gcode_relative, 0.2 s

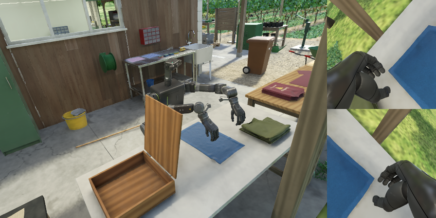R 672 -129 173, -8 -2 -100, 98 18 -9, 34, tips 15 23 124, 21 71 126, 4 71 125, -13 72 122, -28 74 110. L 672 133 173, -8 2 -100, -96 27 9, 34, tips 15 -23 124, 21 -71 125, 4 -71 125, -13 -72 121, -27 -74 109. Base. Camera 1382 -972 982, -73 49 -47, 59 80 -9

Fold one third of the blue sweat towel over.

T1 G91 G1 X17.3 Y1.8 Z-21.6 A0.0 B-0.5 C-0.4 S34.2
T2 G91 G1 X16.8 Y-3.9 Z-21.6 A-0.1 B-0.6 C1.0 S33.8
